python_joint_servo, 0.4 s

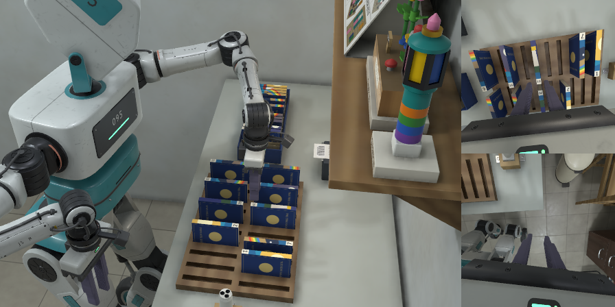R joints 88 93 -74 139 100 -99 47, 270 -350 181, 0 0 -100, 0 -100 0, 32. L joints 102 30 -102 95 100 -83 75, 477 127 147, 0 0 -100, 21 -98 0, 32. Torso joints 321. Base. Camera 841 -971 1191, -29 73 -62, 93 36 -1
right.servo_j([1.532, 1.625, -1.297, 2.429, 1.750, -1.724, 0.819])
right.gripper.move(0.032)
left.servo_j([1.778, 0.532, -1.786, 1.651, 1.742, -1.455, 1.302])
left.gripper.move(0.032)
torso.move(0.321)
base.move(0.000, 0.000, 0.000)

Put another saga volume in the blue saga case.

right.servo_j([1.533, 1.625, -1.296, 2.428, 1.752, -1.724, 0.818])
left.servo_j([1.716, 0.140, -1.768, 1.249, 1.762, -1.446, 1.294])
